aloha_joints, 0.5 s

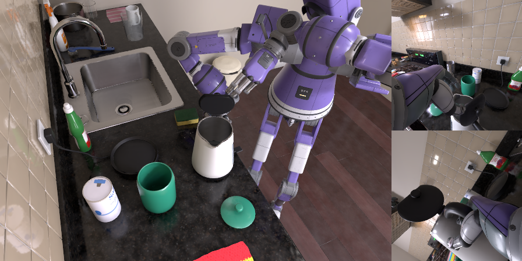R joints 72 79 -132 136 -83 -95 -140, 321 -249 145, 79 59 17, 59 -80 5, 9, tips 15 13 124, 20 33 73, 5 40 65, -10 37 61. L joints 137 1 -81 115 -112 83 -50, 332 -212 347, 10 -50 -86, -99 0 -11, 42, tips 15 -19 124, 24 -75 125, 7 -75 125, -10 -40 67. Torso joints 491. Camera 986 -66 888, -62 -25 -74, -38 92 0
[2.390, 0.017, -1.415, 2.014, -1.949, 1.453, -0.879, 0.43, 0.015, -0.019, 0.124, 0.024, -0.075, 0.125, 0.007, -0.075, 0.125, -0.010, -0.040, 0.067, 1.258, 1.378, -2.312, 2.376, -1.451, -1.660, -2.449, 0.09, 0.015, 0.013, 0.124, 0.020, 0.033, 0.073, 0.005, 0.040, 0.065, -0.010, 0.037, 0.061, 0.491]

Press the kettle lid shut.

[2.301, -0.021, -1.496, 2.019, -2.056, 1.373, -0.857, 0.44, 0.015, -0.019, 0.124, 0.024, -0.076, 0.125, 0.007, -0.075, 0.125, -0.010, -0.039, 0.066, 1.257, 1.379, -2.313, 2.375, -1.452, -1.661, -2.444, 0.12, 0.015, 0.012, 0.124, 0.020, 0.036, 0.070, 0.006, 0.043, 0.060, -0.010, 0.039, 0.057, 0.491]
